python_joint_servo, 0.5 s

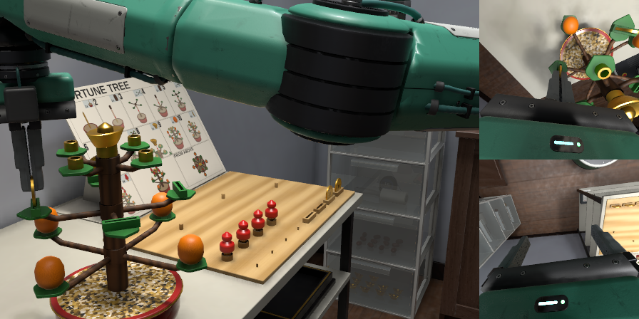R joints 155 75 -127 119 -64 106 -138, 410 -407 343, 0 0 -100, 0 100 0, 110. L joints 101 59 -91 65 -89 100 -38, 659 562 234, 0 0 -100, -70 -71 0, 2. Torso joints 577. Base. Camera 184 998 431, 41 -87 -28, -91 -42 -1
right.servo_j([2.706, 1.301, -2.219, 2.068, -1.116, 1.846, -2.406])
right.gripper.move(0.110)
left.servo_j([1.762, 1.023, -1.587, 1.131, -1.547, 1.746, -0.672])
left.gripper.move(0.002)
torso.move(0.577)
base.move(0.000, 0.000, 0.000)

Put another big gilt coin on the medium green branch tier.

right.servo_j([2.705, 1.300, -2.219, 2.068, -1.116, 1.845, -2.406])
left.servo_j([1.750, 1.027, -1.588, 1.138, -1.547, 1.734, -0.670])
left.gripper.move(0.000)
